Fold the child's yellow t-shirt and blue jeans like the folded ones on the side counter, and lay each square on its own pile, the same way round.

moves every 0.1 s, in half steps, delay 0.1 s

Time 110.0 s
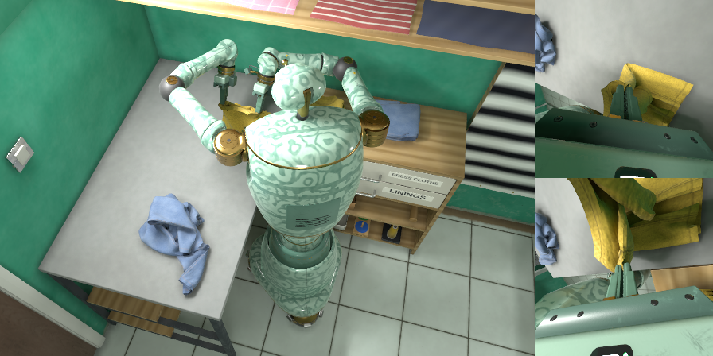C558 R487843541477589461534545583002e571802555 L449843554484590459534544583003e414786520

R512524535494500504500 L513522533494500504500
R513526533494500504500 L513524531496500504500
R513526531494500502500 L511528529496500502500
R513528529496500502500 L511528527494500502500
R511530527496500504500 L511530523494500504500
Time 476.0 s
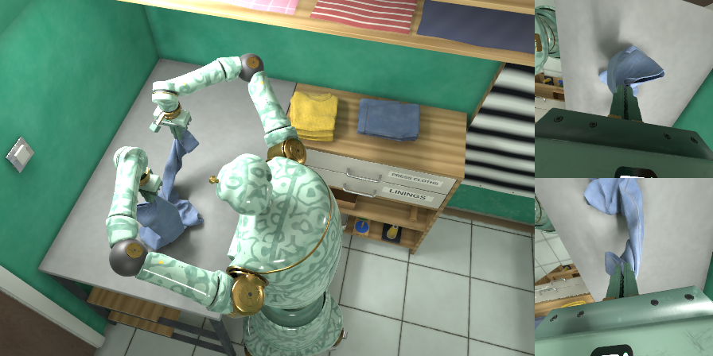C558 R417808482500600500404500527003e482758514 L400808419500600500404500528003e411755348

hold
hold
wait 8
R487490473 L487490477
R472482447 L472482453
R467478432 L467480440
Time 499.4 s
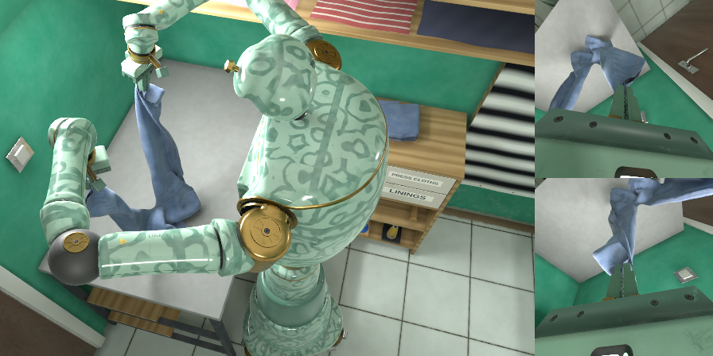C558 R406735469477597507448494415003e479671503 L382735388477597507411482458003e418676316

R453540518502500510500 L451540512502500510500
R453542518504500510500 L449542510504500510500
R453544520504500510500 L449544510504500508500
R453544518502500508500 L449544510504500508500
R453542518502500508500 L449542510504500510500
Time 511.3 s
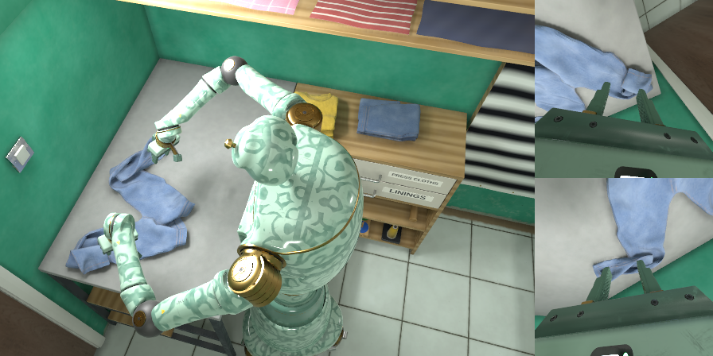C558 R398836479469594510437487424046e471751507 L372836389467594508421477443047e419788319

R559464439493508482500 L576464498499486480500
R559464437491508482500 L576464498499486480503
R559464437491508484500 L574462499499486480500
R557464439493504484500 L574466499499484480500
R549480444495496484500 L566482499499482484500
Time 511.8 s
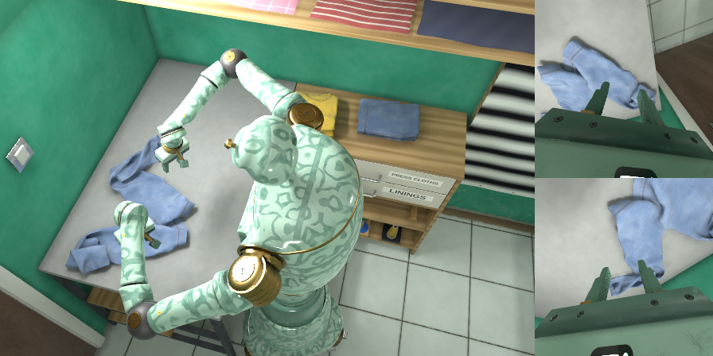C558 R413826462483598505430492429049e470744506 L392826389483598504427490432050e417781317

R540498452497490486500 L556498501497478486500
R538508456497486486500 L550506500497476486500
R538508458497484486500 L550506502499476486500
R538506456499484488500 L550506502499478486500
R534506460498486490500 L546506500499480488500
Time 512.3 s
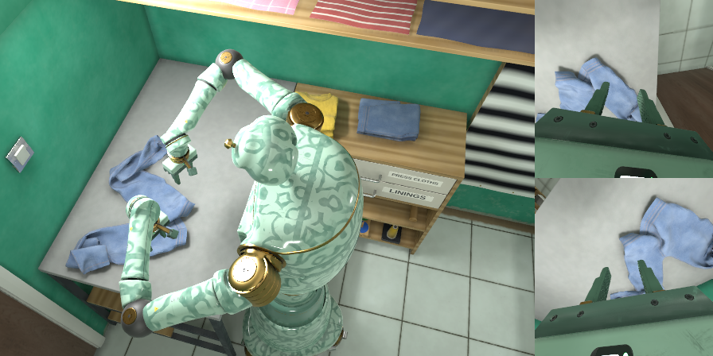C558 R424826449496600501437498422049e466744502 L407826390495600501442498418050e415778318

R521504475498492492500 L530504501498488492500
hold
hold
hold
R502508500500510504500 L506510504502510506500
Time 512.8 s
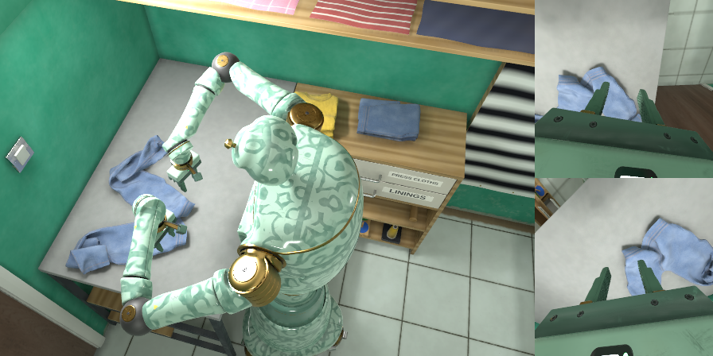C558 R428827445500600500441501419049e465744500 L412827390500600500448499414050e415778318

R502518500500522508503 L510522510503520514500
R502524500500526508500 L511526513503524518500
R500522502500526508500 L511524513503524518500e516536505
R500522502500526508500 L511526513503524518500
R502522500500526508500 L511526513503524516500
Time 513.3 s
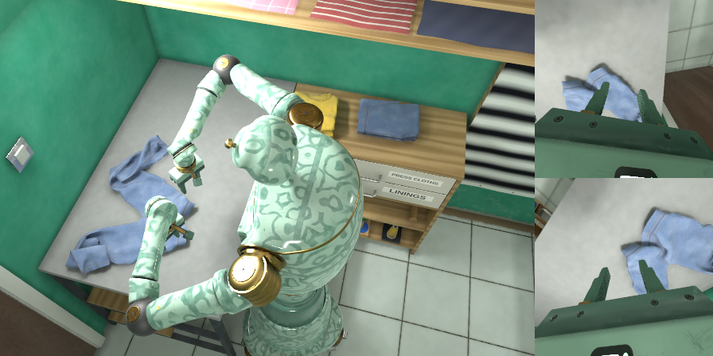C558 R428832445494600501426496433052e466749502 L414833393487599503434493426050e418786319

R500522500500526510500 L511524515503524516500
R500522502500526510500 L511524515503524518500
R502522502500526508500 L513526515503526518500
R502522502500526508500 L511526513503524518500
R500522502500526508500 L511524513503524518500
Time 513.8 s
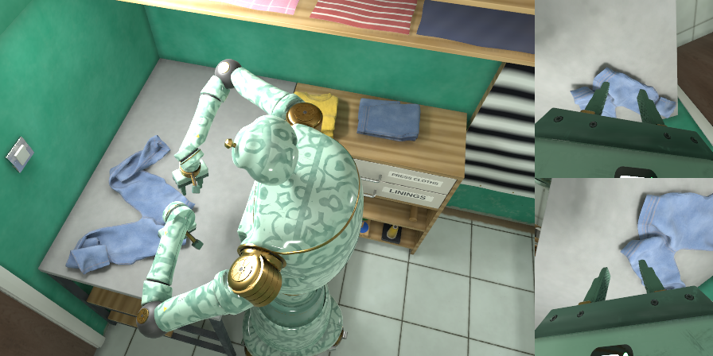C558 R428838446487599503412490453052e466755502 L417840397472596510420483443050e423794320

R502522502500526508500 L513524515503524516500
R502520502500524510500 L513524515503524516500
R502522502500526510500 L511526515503524518500
R498524500498528510500 L509526516499522518500
R492528498495528512500 L505528518497520520500
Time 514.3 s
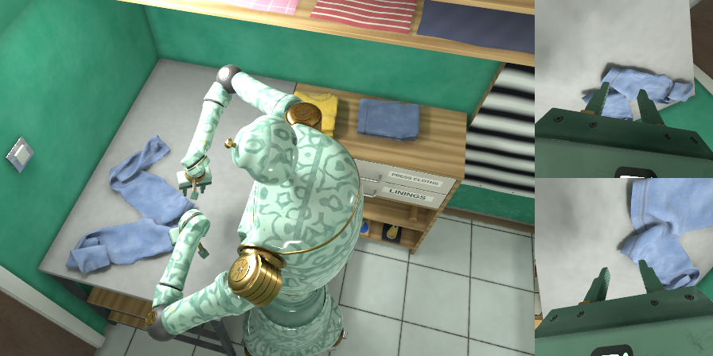C558 R428845446480598507405482476052e467761502 L420847401460590520413470462050e427799320

R490530500493528514500 L505532520495520522500
R492528500493528516500 L505532518495520522500
R492526500495528516500 L505530518495520520500
R492528500495528514500 L503530518495520520500
R492530500495528514500 L503530520495520522500
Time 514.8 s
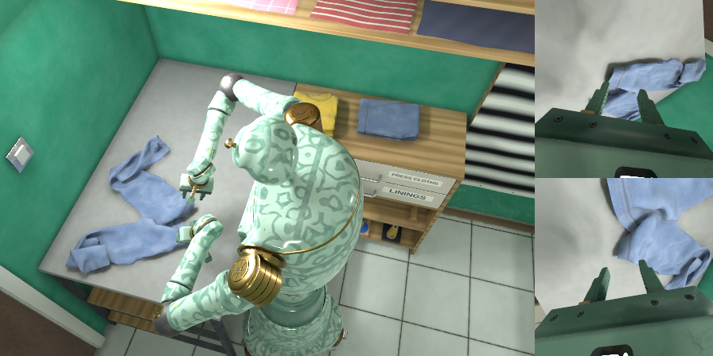C558 R425853446469595509405468503052e468771501 L421856406448582524415452480050e429803325

R492530500495528514500e487506483 L505530520495520522500
R494528498493528516500e459468468 L507528520493520520500
R492524500495526514500e448448458 L505526516495518518500
R496514502498516508500e464464466 L502516510497510512500
Re487484485
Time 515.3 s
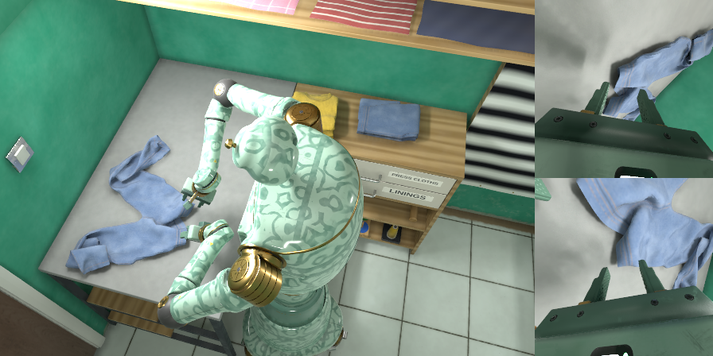C558 R423860446460591514414458527052e460765493 L422864411438573530423436498050e431805330

R502500500
R502500500
hold
hold
R496518502500502500500e496508494 L494512502
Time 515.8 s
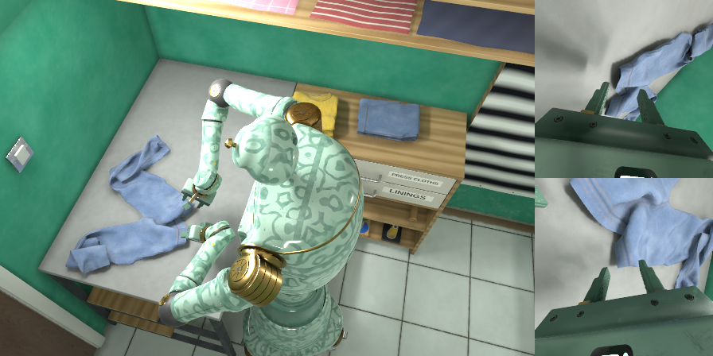C558 R423861446460590514414457529052e460765493 L422864411438572530424435498050e431805330

R492536504e495518488 L488524503500500500497
R490542504e495522486 L486530505
R490542502498500500500e497524486 L484528505
R492542502e499526486 L486528503
R490540504 L486528503
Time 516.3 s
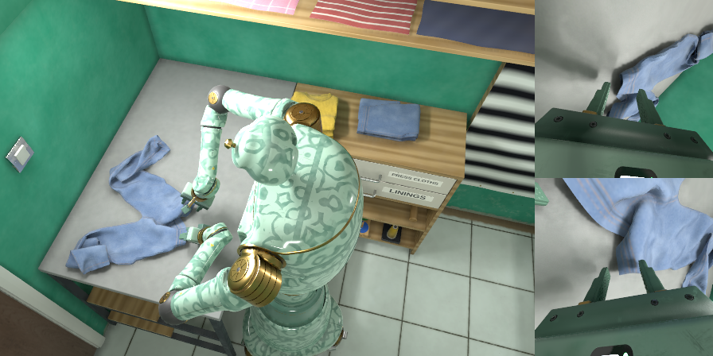C558 R421871447460591514414458530052e459771489 L418871412438572530424435498047e431805332

R490524504 L484518503
R490510504 L482506503500500500497
R488502505 L478502503
R488502505 L480502505
R488502505 L478502505
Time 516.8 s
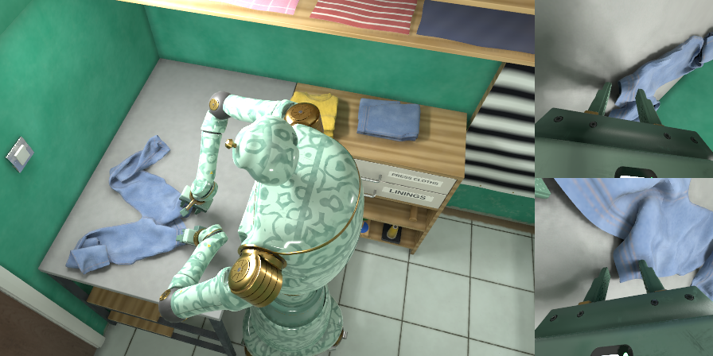C558 R418875448460591514414458530052e459774488 L414874413438573530424436498044e430804333

R490502504500500500489 L478502505502500502492e490490506
hold
R500500500500500500491 L498502502500500500492
R504498498 L504500498500500500500
R506498498500500500490 L504500498500500500492
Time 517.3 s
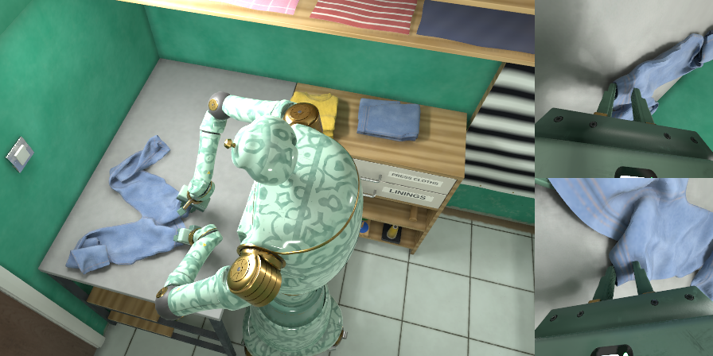C558 R416876449460591514414458530031e459774488 L411874414438572530424435498028e429803334

L502500498
R504498500500500500490 L502500500500500500490
L502500498
R504498498500500500494 L504500498500500500495
R504498498500500500494 L504500498500500500495
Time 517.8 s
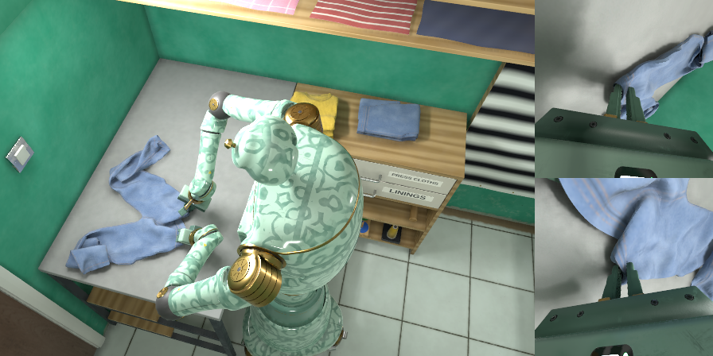C558 R417876448460591513414458530004e459774488 L411874413438572530424435498003e429804334

hold
L502500500
hold
hold
R500498500500500500505 L502500500500500500506
hold
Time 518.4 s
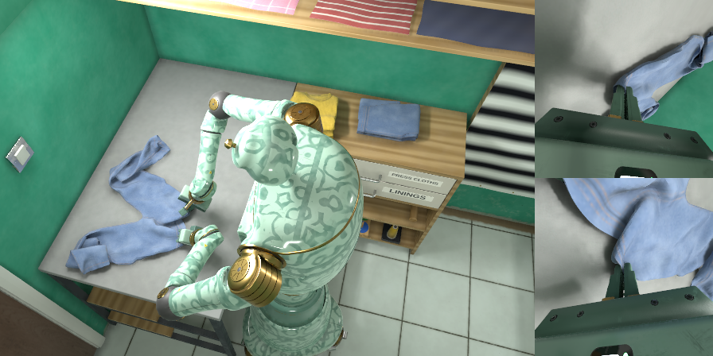C558 R418875448460591513414458530008e459774488 L412875413438572530424435498006e429804334

R502500500500500500497
R502500500
R500500500500500500505
R500498500500500500495 L500498500500500500495
hold
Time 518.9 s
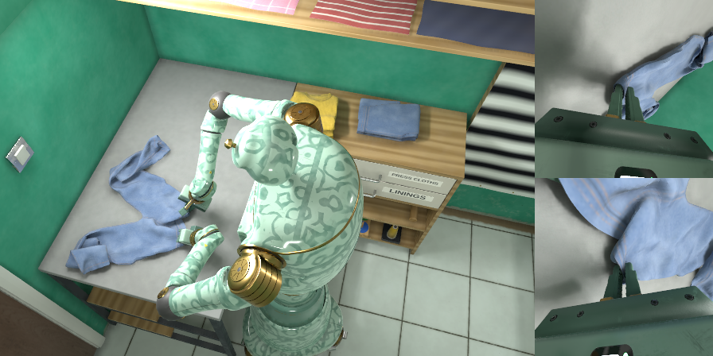C558 R418875448460591513414458530004e459774488 L412875413438572530424435498002e429804334

hold
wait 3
R502474504500500496500 L496474492496504496500
R504446510498500494500 L491448484492506494500
R503436514498498492500 L487436481488506491500
R503436514498498492500 L489436483488506491500e469454483
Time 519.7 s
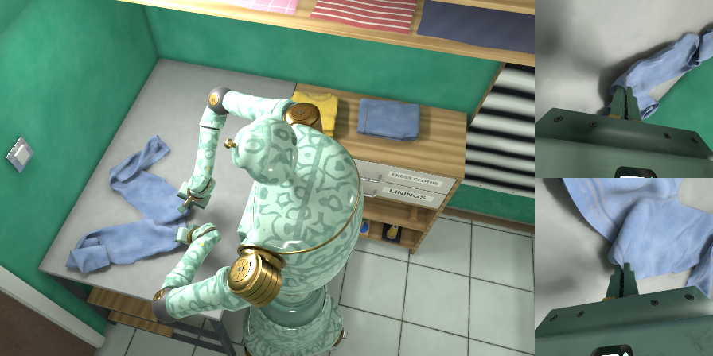C558 R418868450463592513413460530004e460766492 L410868411441576529422438503002e425798330

R501436514498498492500 L489438483488506491500e469452485
R501438514498498492500 L489438483488504489500e473452485
R497436512496498492500 L485436485489504487500e472448489
R492432510496498492500 L478432489487506485500
R488432509498498490500 L476432489485506485500
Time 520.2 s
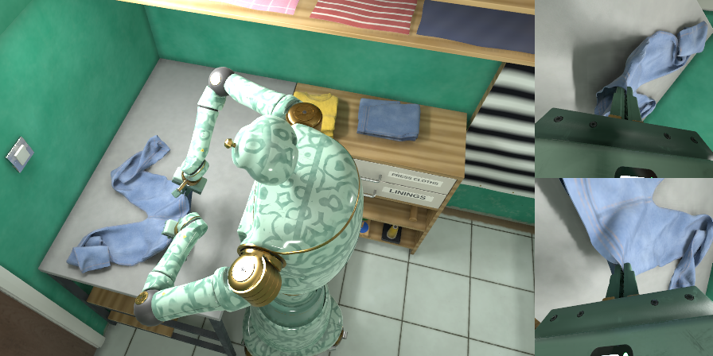C558 R417851454469595510410467529004e462752498 L406850407451584523416447513002e417784326

R488430509498498490500 L474430489485504485500
R488430509498498490500e508446502 L476432489485504483500
R490430510498498492500e510446504 L476432489485504483500
R490432510496498492500 L478432489485504485500
R490430510496498490500 L479430487487504485500
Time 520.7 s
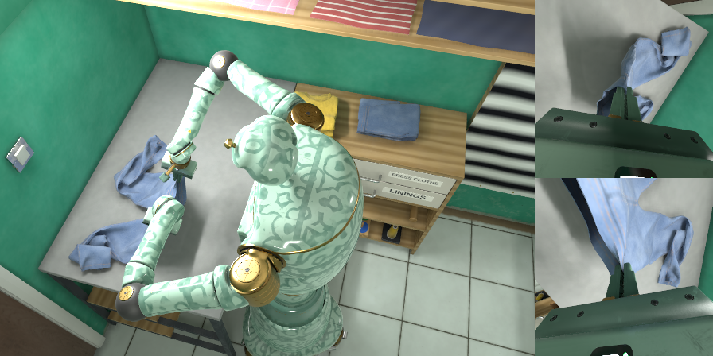C558 R414832456477597507407476528004e465738499 L400831404465593513410463523002e411768326

R488428509498498490500 L478428489489502485500
R487426511500500492500 L479428487491500486500
R487426513500502492500 L477428485493498486500
R489426516500502490500 L475426485493498486500
R489428518500502490500 L475428483491498488500
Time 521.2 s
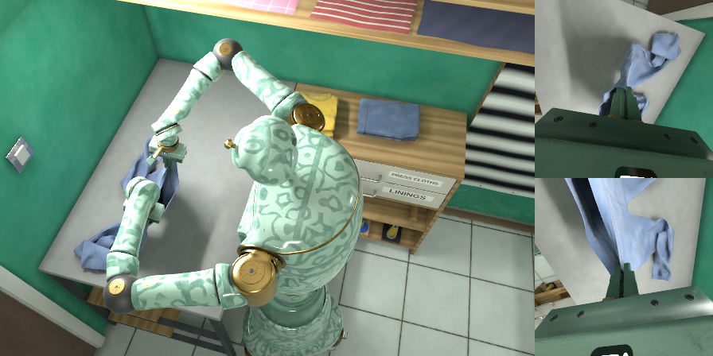C558 R410812457484599503405484527004e469728499 L395811403479597509406478527002e410754327

R489428520502502490500 L475428481491498488500
R489426522502502490500 L473428481491498488500
R491426524502502490500 L473428479488498489500
R495430524504502492500 L479432479488498491500
R499432522506504492500 L483434479490498496500
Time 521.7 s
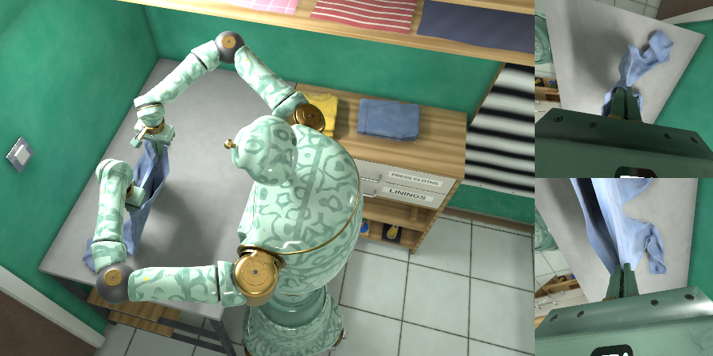C558 R406792458491600499404492527004e470720496 L390791403493600506404491528002e410742330

R501434522506504492500 L485434479490498498500
R501432520504502494500 L487434479490498498500
R501434522504502494500 L487436481490498498500
R501434522506502492500 L485436481
R501432522506502492500 L485434481492498498500
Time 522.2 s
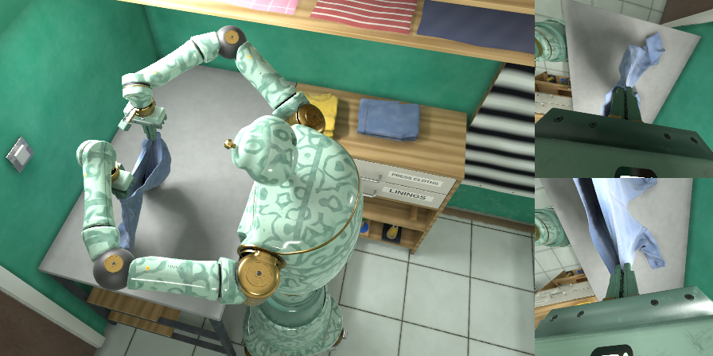C558 R405773458496600498404497526004e471712491 L390772403499600504404497529002e413730334

R501438520504504494500 L487440479492498498500
R501462520506504496500 L487464479
R501488522 L489488481
hold
R501502522506502498500
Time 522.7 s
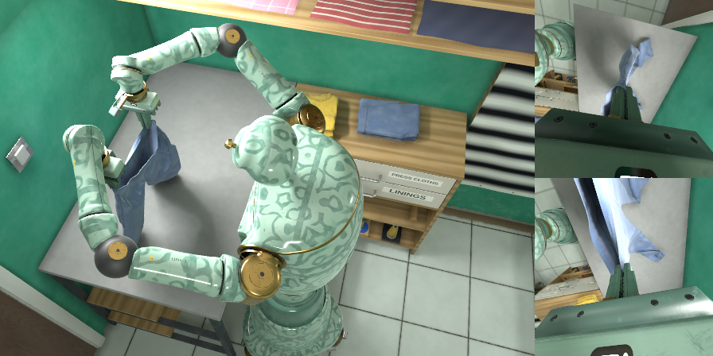C558 R405762458500600498404500527004e472708488 L389761403501600504404500529002e415724336

R503502520
hold
hold
hold
hold
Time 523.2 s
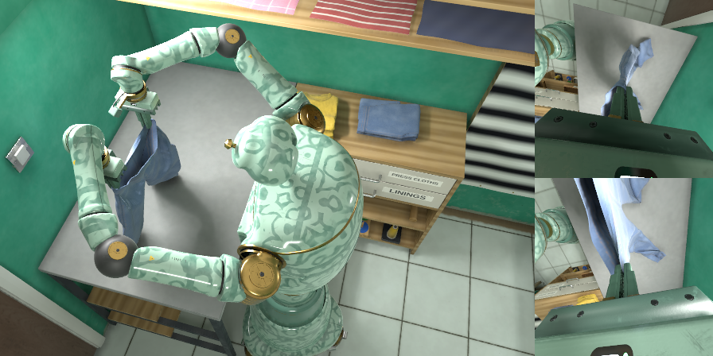C558 R405762458500600497404501526004e472708488 L389761403501600504404500529002e415724336

hold
hold
hold
hold
hold
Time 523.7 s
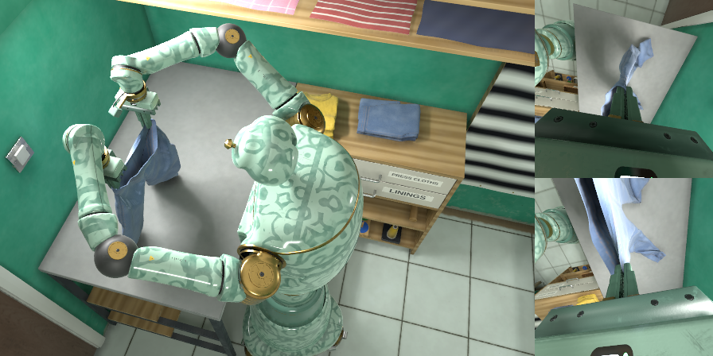C558 R405762458500600497404501526004e472708488 L389761403501600504404500529002e415724336

hold
hold
hold
hold
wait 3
R501494520508504498500 L487496481490496504500
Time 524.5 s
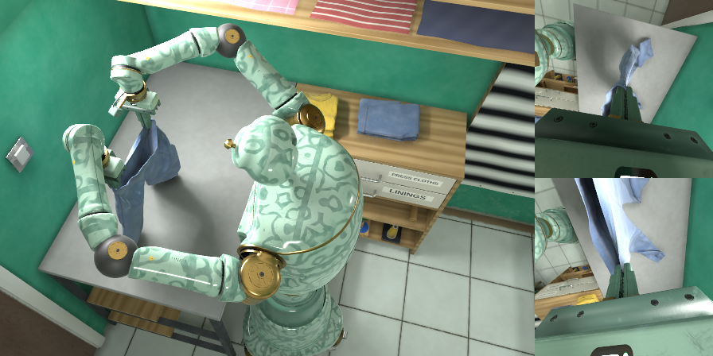C558 R405762458500600497404501526004e472708488 L389761403501600504404500529002e415724336

R499484518510504498500 L487486483488496503500
R499480516 L487482485488496505500
R499482516510504500500 L489484485488496505500
R499490516 L489490485
hold
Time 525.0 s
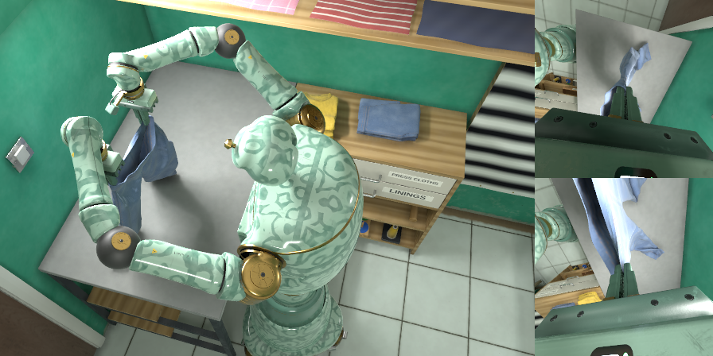C558 R404758458500600500404500528004e471706485 L388757403500600499404500527002e417720340

hold
hold
hold
hold
hold
hold
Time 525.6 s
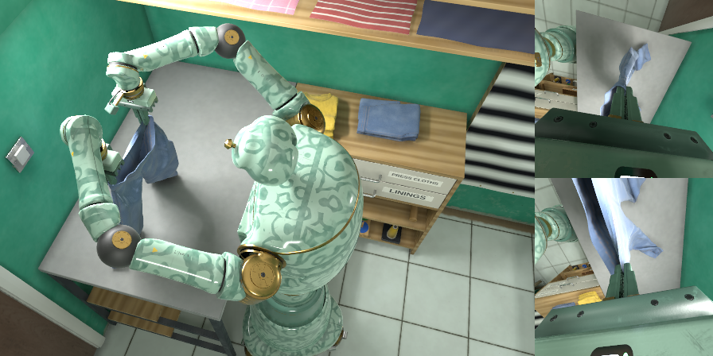C558 R404758458500600500404500528004e471706485 L388757403500600499404500527002e417720340

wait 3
R502500510 L492504490
R500500506 L494504496
R498502502 L496504500
R496502498 L498502502
hold
